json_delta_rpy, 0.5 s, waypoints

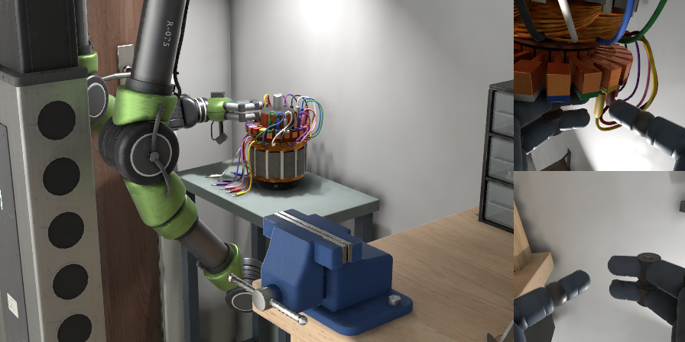R 391 -283 -1, 100 7 0, -7 100 1, 14, tips 0 -16 130, 12 15 131, -12 15 131. L 547 232 169, 64 -77 7, 77 64 -6, 15, tips 0 17 129, 12 -16 131, -12 -15 131. Base. Camera -619 -1354 672, 55 77 -32, 81 -59 -1

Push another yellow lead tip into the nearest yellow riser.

{"right": {"position": {"x": 0.0, "y": 0.0, "z": -0.1}, "thumb": {"thumb_x": 0.0, "thumb_y": 0.1, "thumb_z": 0.1}, "index": {"index_x": 0.0, "index_y": -0.1, "index_z": 0.1}, "middle": {"middle_x": 0.0, "middle_y": 0.1, "middle_z": 0.1}}, "left": {"position": {"x": 1.5, "y": -1.3, "z": 4.0}, "rotation": {"roll": 0.9, "pitch": 5.1, "yaw": 1.1}, "grip": 0.11, "thumb": {"thumb_x": 0.0, "thumb_y": -1.0, "thumb_z": 0.1}, "index": {"index_x": 0.0, "index_y": -0.4, "index_z": -0.1}, "middle": {"middle_x": 0.0, "middle_y": 0.1, "middle_z": 0.0}}, "base": {"forward": -0.1, "left": 0.0, "turn_left": 0.0}}
